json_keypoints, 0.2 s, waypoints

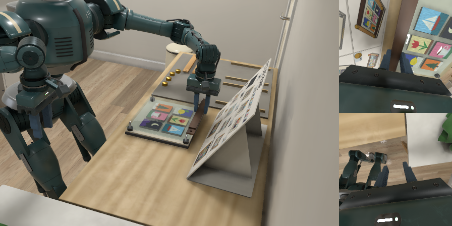R 326 -333 975, 1 2 -100, 31 -95 -2, 40. L 529 187 873, 1 0 -100, -97 -26 -1, 25. Base. Camera 994 -841 1504, -43 75 -51, 84 53 7
{"right": {"points": [325.7, -335.1, 1094.5, 317.2, -304.2, 975.0, 335.8, -361.2, 974.0]}, "left": {"points": [527.6, 186.7, 993.4, 507.4, 180.9, 873.1, 550.7, 192.5, 873.6]}, "base": [0.0, 0.0, 0.000]}

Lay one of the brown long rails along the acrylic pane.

{"right": {"points": [325.5, -335.1, 1094.6, 316.9, -304.1, 975.1, 335.6, -361.2, 974.1]}, "left": {"points": [517.4, 183.3, 987.4, 507.8, 181.4, 867.3, 527.1, 186.6, 867.4]}, "base": [0.0, 0.1, 0.000]}
